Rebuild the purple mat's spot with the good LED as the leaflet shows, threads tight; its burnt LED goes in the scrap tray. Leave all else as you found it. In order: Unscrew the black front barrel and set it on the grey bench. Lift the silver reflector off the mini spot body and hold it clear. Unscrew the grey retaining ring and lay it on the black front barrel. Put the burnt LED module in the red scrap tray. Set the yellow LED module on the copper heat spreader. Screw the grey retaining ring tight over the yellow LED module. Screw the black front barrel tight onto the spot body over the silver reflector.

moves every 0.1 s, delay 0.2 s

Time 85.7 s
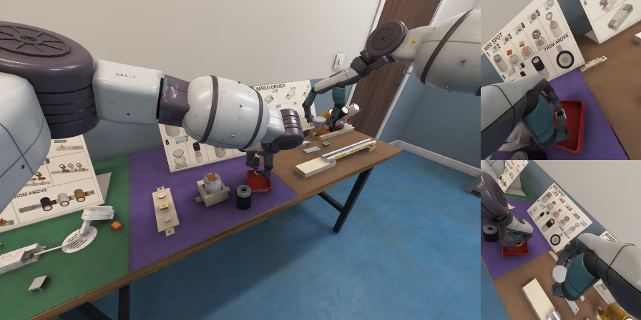C534 R573557401500600501419500558041t522527653i533589654m509588654e650516291 L520605382500600500559500419008t525465634i527426636m509445580e435514315

hold
hold
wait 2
L499504499500499500500
L499508498500498500500
L499512498
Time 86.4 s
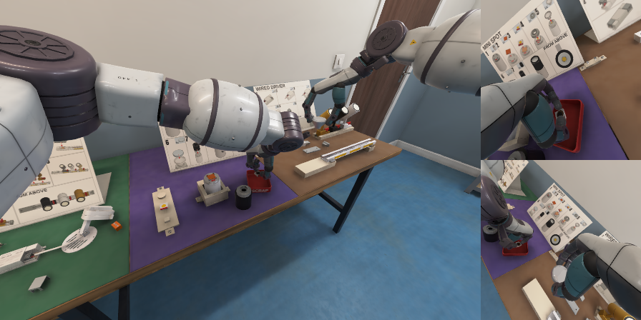C534 R573557401500600501419500558041t522527653i533589654m509588654e650516291 L520606382500600500559500419008t525465634i527426636m509445580e435515315

L500513499
L500514500e503506502
Rt500511498 L500513500e503506502
L500510500e502504501
L500508499
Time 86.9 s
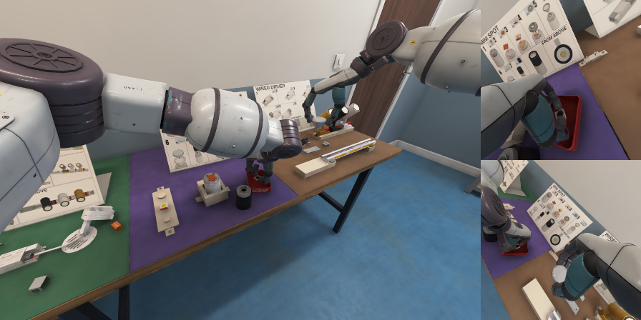C534 R573558401500600500419500558041t522527653i533589654m509588654e650516291 L519612382500600500560500420008t525465634i527426636m509445580e436519316

hold
hold
L500500500
hold
Li500503499
Lt500499500i500501500
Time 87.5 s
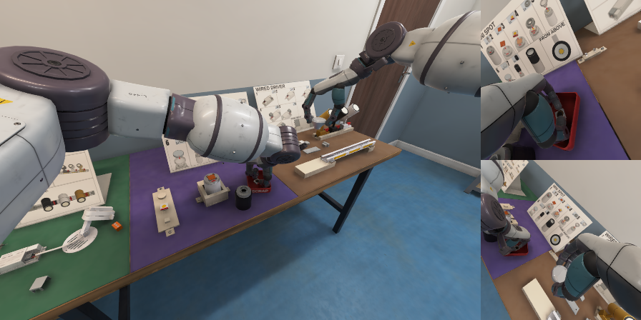C534 R573558401500600501419500558041t522527653i533589654m509589654e650516291 L519615382500600501560500420008t525465634i527426636m509445580e436520317

Lt500501500i500499500
hold
Lt500502500
Lt500503500i499494500m500501505
Lt500502500i499493500m500500507
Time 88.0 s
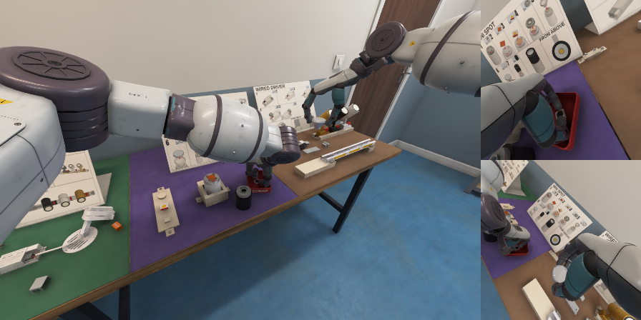C534 R573558401500600501419500558041t522527653i533589654m509589654e650516291 L519615382500600500560500420010t525465634i527426636m509445580e436520317

Lt500500499m500501509
L500499500t500498499m500500507
L500496500m500500504
L500492500
L500485500t500499500m500500501
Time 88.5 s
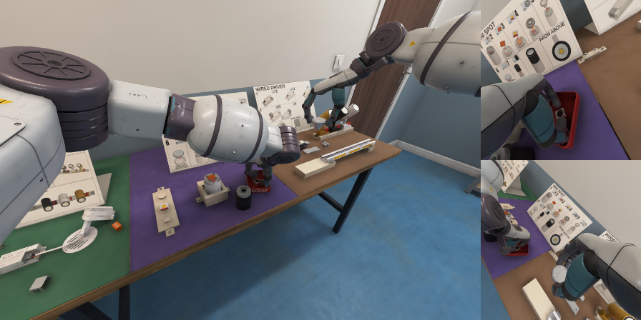C534 R573558401500600501419500558041t522527653i533589654m509589654e650516291 L519615382500600501560500420014t525467633i526419636m509446590e436520316

L500478500m500500501
L498469499m500500502e496481495
L494463498e492477493
L486456495e481473489
L478456491499501500500e473472486
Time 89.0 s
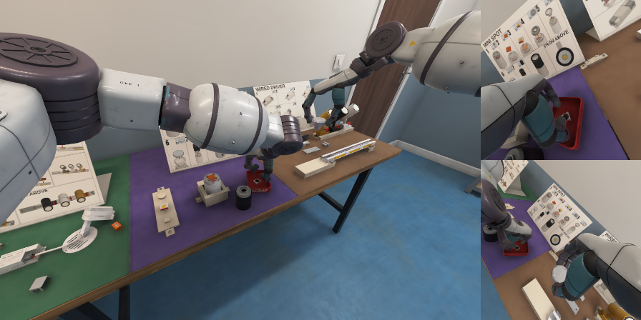C534 R573558401500600501419500558041t522527653i533589654m509589654e650516291 L519606381500600501560501420013t524465633i526419636m508446592e435515315

L465469485499503500500e461477483
L454485481499504500500e451486481
L448496479500503500500e447492479
L447500478499503500500e447495477
L447501477499504500500e447497474
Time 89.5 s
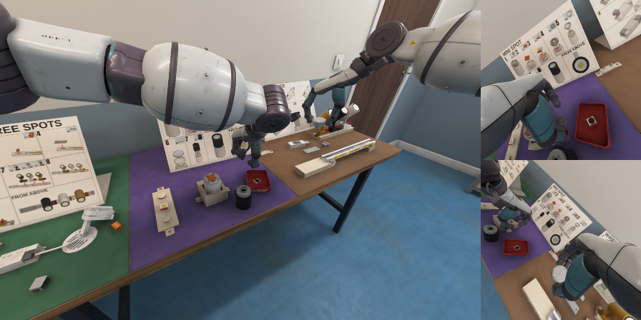C534 R573558401500600501419500558041t522527653i533589654m509589654e650516291 L505588376500600501557501418013t524465633i526418636m508446593e418503308

L447500478499504500500e447499471
L447501478499503500500e448499468
L447500478499503500500e450502466
L448500478500504500500e451504463
L448503478499504500500e451506460
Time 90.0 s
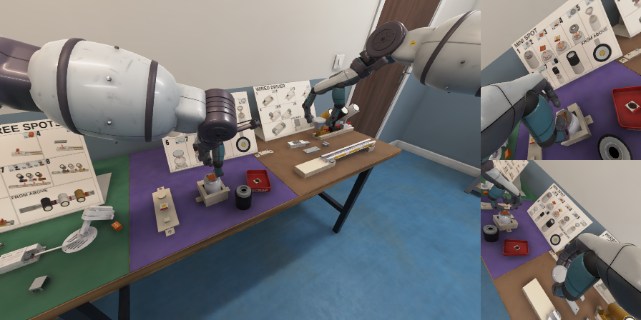C534 R573558401500600501419500558041t522527653i533589654m509589654e650516291 L478588364500600501552500415013t524465633i526418636m508446593e391502293

L449511478499503500500e456509461
L452519480499503500500e460513463
Rt499510498 L461524483
L469524487500502500500
L479520491
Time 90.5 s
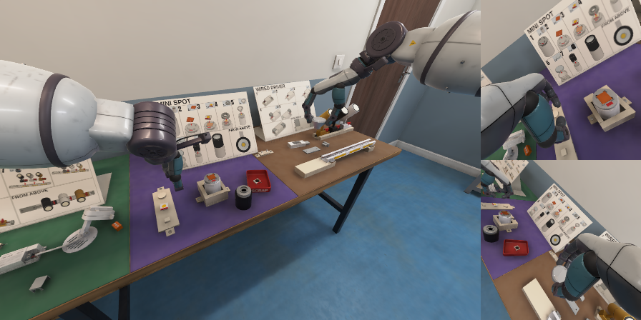C534 R573558401500600501419500558041t522527653i533589654m509589654e650516291 L451593353500600500546500411013t524465633i526418636m508446593e366506273

L486513494
L492507497
L496504498
hold
L499501500500501500500
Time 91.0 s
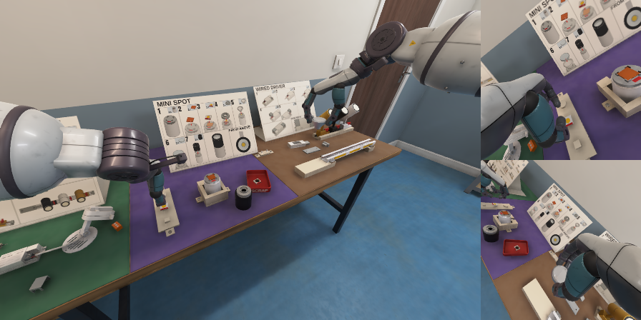C534 R573558401500600501419500558041t521527653i533588654m509589654e650516291 L440601349500600500545500411013t524465633i526418636m508446593e358513265

hold
hold
Rt501511498
hold
hold
L501504500t500503500i500497499
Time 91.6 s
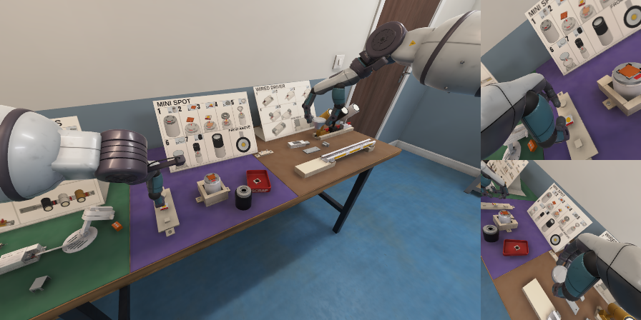C534 R573558401500600501419500558041t521527653i533588654m509589654e650516291 L440602348500600500544500410013t524465633i526418636m508446593e357513264

L501510500500499500500e505500506
L501515501e504504507
L501517501e502507506
L500518500t500501500
L500516500
L500513500
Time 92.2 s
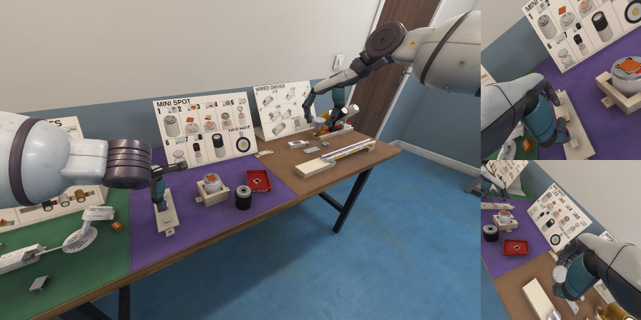C534 R573558401500600501419500558041t521527653i533588654m509589654e650516291 L440607349500600500545500411017t524468633i526416635m508446593e358515267

Rt502510498 L500510500
hold
hold
hold
Lt500497500i500503500
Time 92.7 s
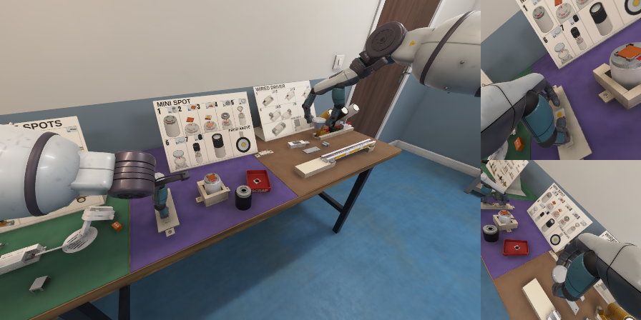C534 R573558401500600501419500558041t522527653i533589654m509589654e650516291 L440613349500600500545500411017t524469633i526416635m508446593e358518268

Lt500495500i500504500
Li500504500
Li500504500
Lt500498500i501504500
Li501504500
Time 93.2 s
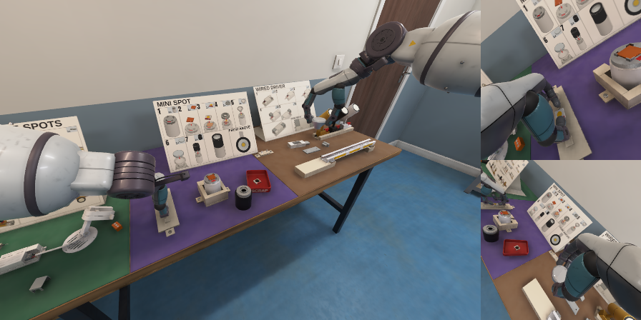C534 R573558401500600501419500558041t522527653i533589654m509589654e650516291 L440613349500600500545500411011t525464633i526420635m509446593e358518268

Lt500498500i501504500
Lt499497500i500504501
Lt500502500i499500500
Lt500499499i500501499m500500499
Lt501498498i501502498m500501496
Lt500496499i500504499
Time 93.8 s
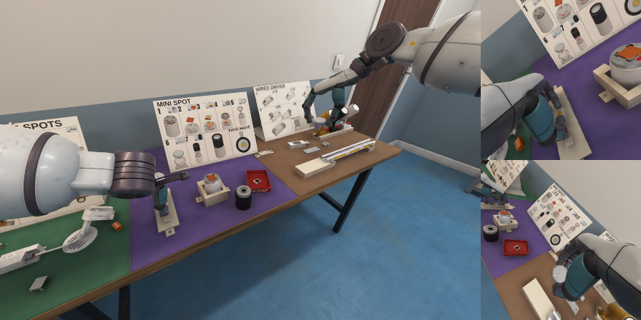C534 R573558401500600501419500558041t522527653i533589654m509589654e650516291 L440613349501600500545500411007t524463634i526424636m509446593e358518268

L500499500i500504499m500500496
L500497500m500500496
L500494500m500500496
L500491500m500500496
L503484502e504487500
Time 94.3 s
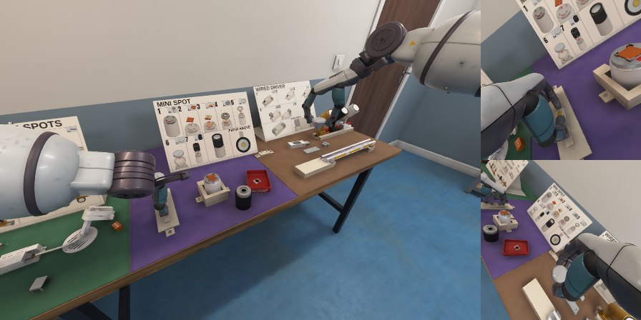C534 R573558401500600501419500558041t522527653i533589654m509589654e650516291 L440612349501600500545500411007t524463634i526424635m509446587e358518268

L510473504500499501500m500500497
L517462507
L521454509500499500500m500499498e515475508
L526454512499498500500e520473513
L533458515e527474520
